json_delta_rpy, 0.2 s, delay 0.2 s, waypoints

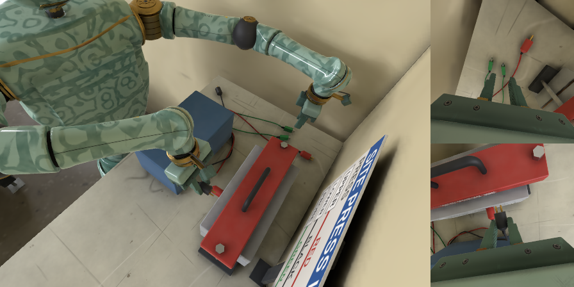R 559 41 172, 31 9 -95, 22 -97 -2, 22. L 583 457 116, -8 -2 -100, 42 -91 -1, 28. Base. Camera 747 -110 742, -38 39 -84, 67 74 3

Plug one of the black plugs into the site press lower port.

{"right": {"position": {"x": 7.1, "y": -25.0, "z": -26.3}, "grip": 0.00}, "left": {"position": {"x": 0.2, "y": -0.5, "z": 0.4}, "rotation": {"roll": -0.4, "pitch": -0.3, "yaw": 0.0}}, "base": {"forward": 0.0, "left": 0.3, "turn_left": 0.0}}
